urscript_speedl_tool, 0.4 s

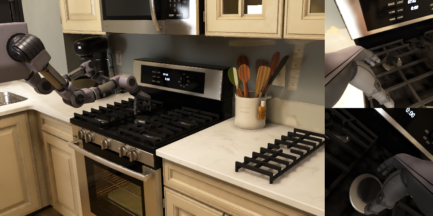R -144 597 2006, 0 100 0, 71 0 70, 88, tips 15 -5 125, 25 98 126, 5 98 125, -11 40 66, -27 37 59. L -349 537 2228, 30 90 -32, -72 0 -70, 96, tips 15 9 124, 26 -102 125, 5 -103 125, -16 -103 122, -39 -98 105. Base. Camera 651, -1 28 96, 100 5 0

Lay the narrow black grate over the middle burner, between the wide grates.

speedl(in_tool([0.169, 0.028, -0.074, 0.00, 0.46, 0.00]), a=5) # right
rq_move(22) # right
set_thumb([0.000, 0.000, 0.000]) # right
set_index([0.000, 0.000, 0.000]) # right
set_middle([0.000, 0.000, 0.000]) # right
set_ring([0.000, 0.000, 0.000]) # right
set_little([0.000, 0.000, 0.000]) # right
speedl(in_tool([0.026, -0.013, 0.032, 0.00, 0.00, 0.00]), a=5) # left
rq_move(17) # left
set_thumb([0.000, -0.006, 0.000]) # left
set_index([-0.001, -0.001, -0.001]) # left
set_middle([0.000, 0.006, 0.000]) # left
set_ring([0.001, 0.008, 0.000]) # left
set_little([0.000, 0.000, 0.000]) # left
set_base([0.000, 0.000, 0.000])
